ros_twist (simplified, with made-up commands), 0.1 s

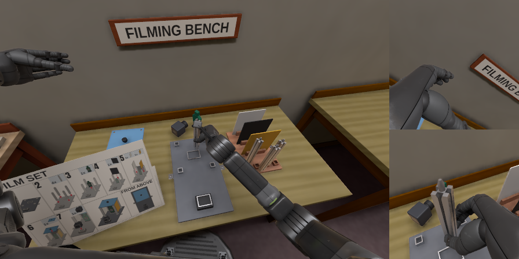R 496 22 147, 27 58 -77, 90 -43 0, 16, tips 15 28 124, 24 58 126, 6 59 126, -10 42 56, -22 41 51. L 454 387 495, 59 -73 -34, -74 -66 12, 96, tips 15 12 123, 21 -106 124, 4 -106 125, -13 -107 122, -28 -104 102. Base. Head 4 49. Camera 69 8 690, 65 4 -76, 7 -100 0

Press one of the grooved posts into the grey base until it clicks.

right_twist: {linear: {x: -0.003, y: 0.011, z: 0.020}, angular: {x: 0.00, y: 0.00, z: 0.26}}
right_gripper: {position: 0.001}
right_thumb: {thumb_x: 0.000, thumb_y: 0.000, thumb_z: 0.000}
right_index: {index_x: 0.000, index_y: 0.000, index_z: 0.000}
right_middle: {middle_x: 0.000, middle_y: 0.000, middle_z: 0.000}
right_ring: {ring_x: 0.000, ring_y: 0.000, ring_z: 0.000}
right_little: {little_x: 0.000, little_y: 0.000, little_z: 0.000}
left_twist: {linear: {x: 0.000, y: 0.000, z: 0.000}, angular: {x: 0.00, y: 0.00, z: 0.00}}
left_gripper: {position: 0.096}
left_thumb: {thumb_x: 0.000, thumb_y: 0.000, thumb_z: 0.000}
left_index: {index_x: 0.000, index_y: 0.000, index_z: 0.000}
left_middle: {middle_x: 0.000, middle_y: 0.000, middle_z: 0.000}
left_ring: {ring_x: 0.000, ring_y: 0.000, ring_z: 0.000}
left_little: {little_x: 0.000, little_y: 0.000, little_z: 0.000}
cmd_vel: {linear: {x: 0.000, y: 0.000}, angular: {z: 0.00}}
head: {pan: 0.00, tilt: 0.00}
